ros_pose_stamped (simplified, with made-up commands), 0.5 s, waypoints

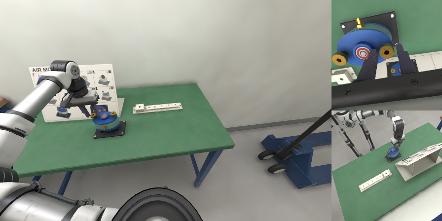R 717 273 133, 1 0 -100, -1 100 0, 36. Camera 252 -13 545, 72 -12 -69, -16 -99 0
pose: {position: {x: 0.7170, y: 0.2732, z: 0.1329}, orientation: {x: -0.006, y: 1.000, z: -0.001, w: 0.003}}
gripper: {position: 0.0359}

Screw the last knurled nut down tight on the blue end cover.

pose: {position: {x: 0.7160, y: 0.2724, z: 0.1320}, orientation: {x: -0.185, y: 0.983, z: 0.000, w: -0.001}}
